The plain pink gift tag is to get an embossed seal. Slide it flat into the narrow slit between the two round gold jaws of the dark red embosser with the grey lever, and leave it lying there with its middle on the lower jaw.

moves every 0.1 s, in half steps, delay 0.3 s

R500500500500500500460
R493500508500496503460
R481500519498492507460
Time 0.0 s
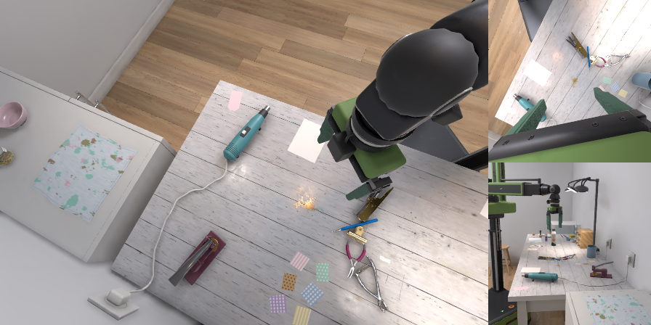C571 R535617285500600500533500406110e557550297

R459498542494480512460
R433496568490468520460
R413494588486460525460
R404488599484456529460
R404484602481454529469
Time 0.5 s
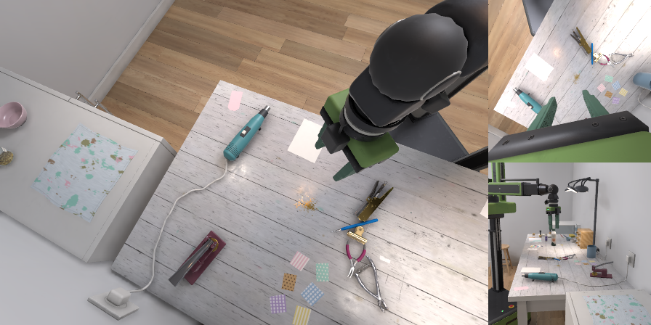C571 R531616290495600497541500409053e557550301

R404480602480454527500
R404476602479454525500
R405474601478456524500
R407470600476456522500
R409466599475456520500
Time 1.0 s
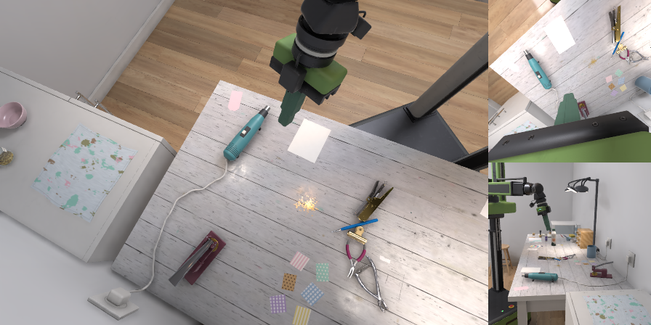C571 R509613311479595478570499428000e549550329

R410464598474456519500
R410462598473458517500
R415462591475460513500
R424464583475464510500
R442470562480472507500
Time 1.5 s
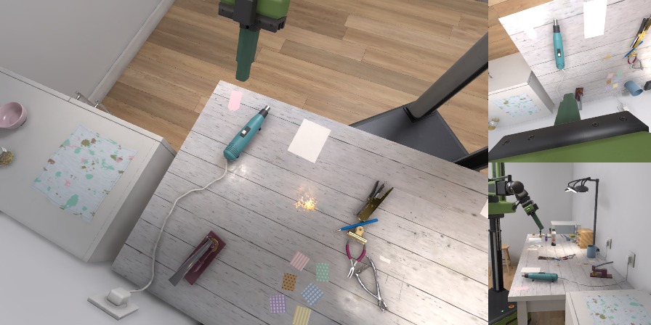C571 R490607332477586455589499454000e530550362

R460478544486480505500
R478486524492488503500
hold
hold
R500500500
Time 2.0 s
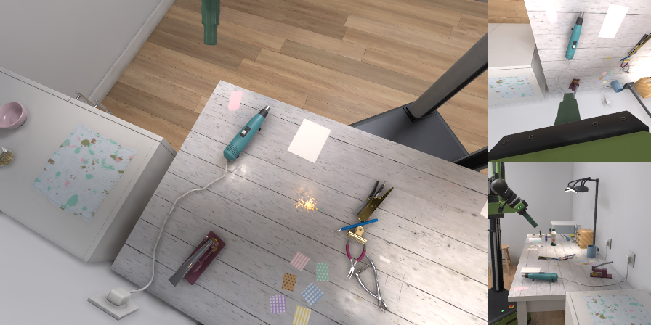C571 R474600348485575436598500478000e509550387

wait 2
R500502500
R500508500e500508500
R500516500e500516500
R500526500e498528501
R500534500e500536500
R500544500e499542498
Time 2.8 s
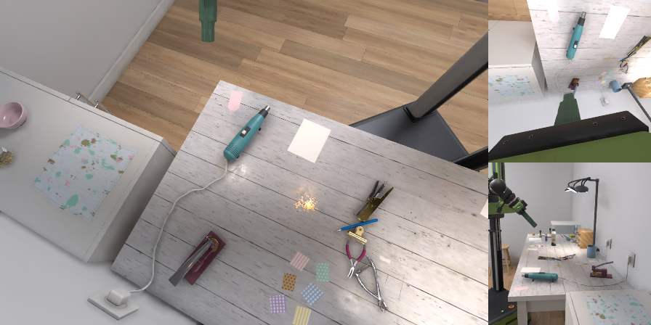C571 R473600350487574435598500480000e507550390

R500552500e499548498
R499560498e496552495
R499564498e498554494
R500564500e498554494
R500562500e499554498
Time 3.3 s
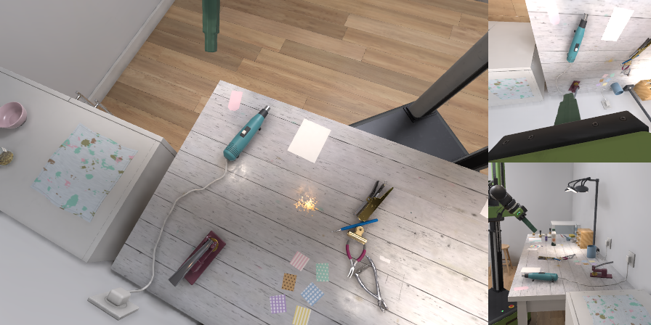C571 R473608350486575435598500480000e507558390

R500562500e499554498
R500560500e499554498
R500558500e500554500
R500558500e498554501
R500558500e498554501
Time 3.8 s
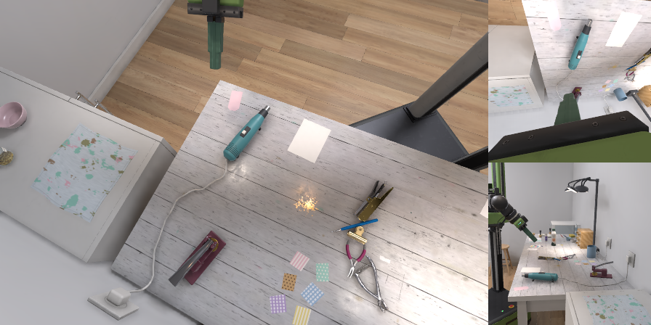C571 R473621350487576436598500480000e506570389

R500560500e498554501
R500560500e499554498
R500560500e499554498
R500560500e499554498
R500560500e497554500
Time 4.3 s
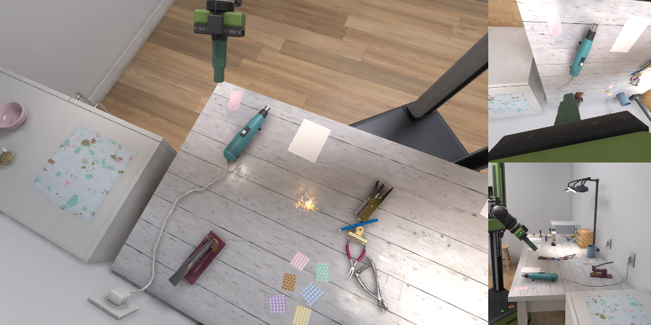C571 R473634350487575436598500480000e507583389

R500560500e497554500
R500560500e498554501
R500558500e498554501
R500558500e498554501
R498560501e498554501
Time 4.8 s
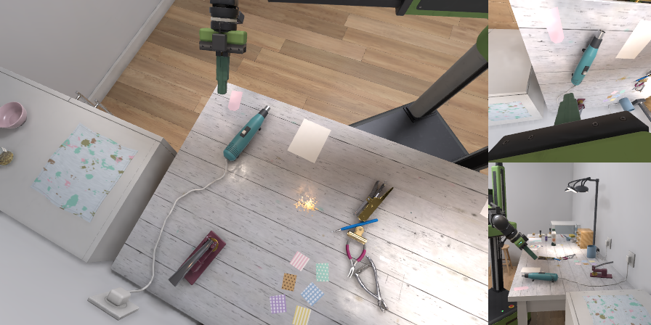C571 R473645350487576436598500480000e507595389

R498560501e497554500
R500560500e499554498
R500558500e500554500
R500558500e500554500
R500560500e500554500
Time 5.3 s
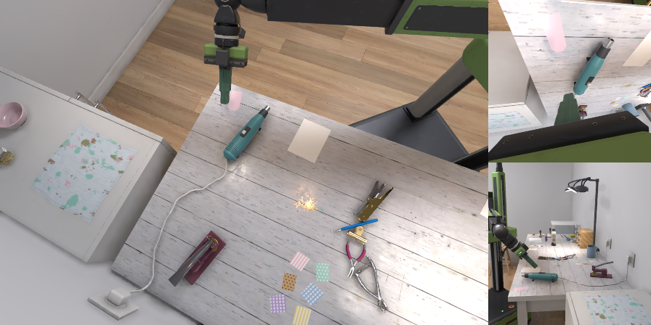C571 R473659350487576436598500480000e506608389

R500560500e499554498
R500556500e500554500
R500550500e501554504
R500542500e500548507
R500532500497500500500e501536504
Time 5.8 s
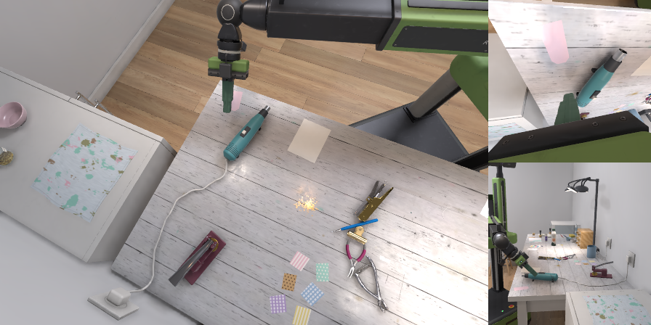C571 R473671350487576436598500480000e507620389

R500520500e498522501
hold
hold
hold
hold
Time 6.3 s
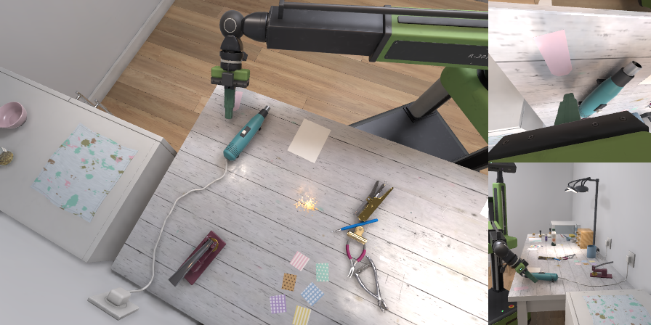C571 R473680350487574434598500480000e506630390

R500504503502500499500
R501506504504500499500
R500508507504500499500
R500508507504500499500
R500508507504500499500
R500508507506500498500
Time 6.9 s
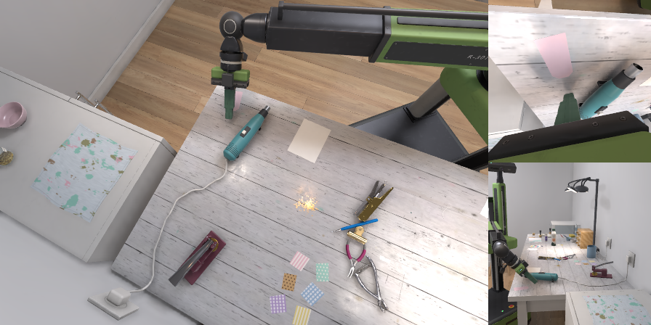C571 R473681350487575435598500480000e506630390

R501508509506500498500
R501508509506500498500
R501508509
R501508509507500500500
R501508509
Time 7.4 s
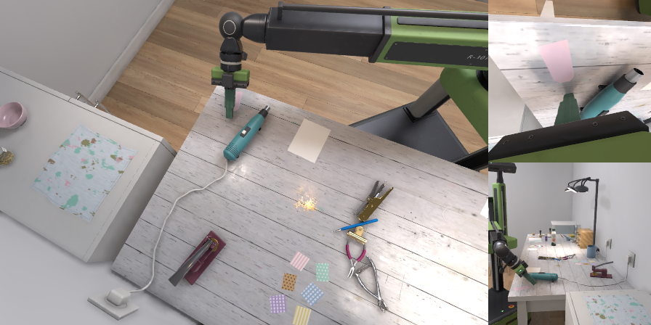C571 R473683352488578438598500480000e506630389

R501508509504500499500
R501506509504500499500
R501506509504500499500
R501506509504500499500
R501506509504500499500
